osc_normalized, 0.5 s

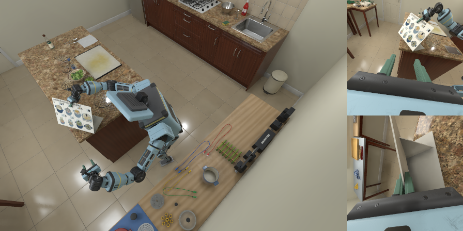R 720 -379 334, 65 7 -76, -52 -69 -50, 3. L 597 287 423, 32 -87 -38, -94 -34 -1, 50. Base. Camera 121 833 1643, -17 -49 -85, -93 36 -2

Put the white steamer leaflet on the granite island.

[-0.001, -0.002, -0.076, 0.000, 0.000, 0.000, 0.99, 0.000, 0.000, 0.000, 0.000, 0.000, 0.000, 0.09, 0.000, 0.000, 0.000]
